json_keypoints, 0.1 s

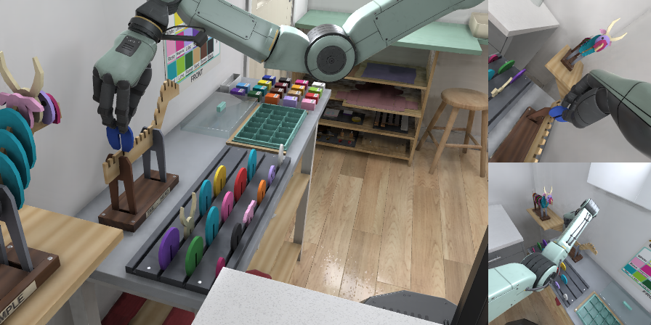R 763 291 209, 23 7 -97, 8 99 9, 2, tips 20 44 148, 31 64 150, 8 65 150, -13 52 67. Base. Camera 343 1002 580, 21 -84 -50, -97 -26 3
{"arm": {"points": [735.0, 282.7, 325.3, 761.7, 280.1, 207.9, 763.5, 301.5, 209.8], "thumb": [19.6, 43.7, 148.0], "index": [30.9, 64.1, 150.1], "middle": [8.4, 64.7, 149.8], "ring": [-13.3, 52.1, 67.2]}, "base": [0.0, 0.0, 0.000]}

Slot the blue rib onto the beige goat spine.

{"arm": {"points": [735.3, 282.7, 312.2, 761.9, 281.0, 194.8, 763.5, 300.8, 196.6], "thumb": [20.5, 52.5, 145.3], "index": [29.8, 59.7, 148.8], "middle": [7.9, 60.1, 147.8]}, "base": [0.1, 0.0, 0.000]}
